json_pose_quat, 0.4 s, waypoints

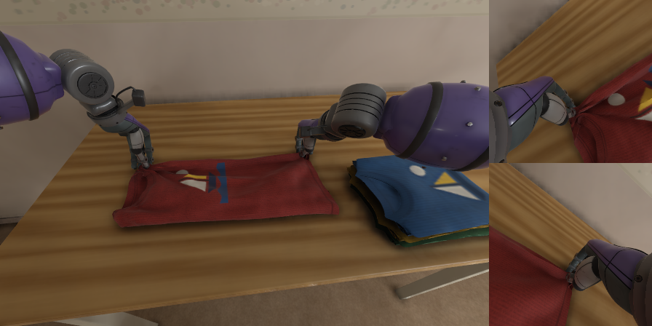R 578 -209 20, 3 0 -100, 100 1 3, 0, tips 15 47 120, 20 60 125, 3 56 124, -12 53 122. L 566 207 33, -42 0 -91, -91 0 42, 0, tips 18 -51 120, 21 -60 126, 3 -52 123, -12 -52 122. Base. Head -6 45. Camera 207 -9 374, 70 -7 -71, -11 -99 0
{"right": {"position": [0.578, -0.209, 0.020], "rotation": [0.012, 0.705, 0.709, 0.013], "gripper": 0.000, "thumb": [0.015, 0.047, 0.120], "index": [0.020, 0.060, 0.125], "middle": [0.003, 0.056, 0.124], "ring": [-0.012, 0.053, 0.122]}, "left": {"position": [0.566, 0.207, 0.033], "rotation": [0.154, 0.691, -0.689, -0.153], "gripper": 0.000, "thumb": [0.018, -0.051, 0.120], "index": [0.021, -0.060, 0.126], "middle": [0.003, -0.052, 0.123], "ring": [-0.012, -0.052, 0.122]}, "base": [0.000, 0.000, 0.000], "head": [-0.106, 0.785]}

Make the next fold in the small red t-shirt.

{"right": {"position": [0.581, -0.209, 0.023], "thumb": [0.016, 0.037, 0.123], "index": [0.021, 0.058, 0.125], "middle": [0.004, 0.059, 0.125], "ring": [-0.012, 0.061, 0.122]}, "left": {"position": [0.574, 0.208, 0.029], "thumb": [0.018, -0.060, 0.114], "index": [0.020, -0.044, 0.119], "middle": [0.004, -0.051, 0.122], "ring": [-0.012, -0.055, 0.122]}}
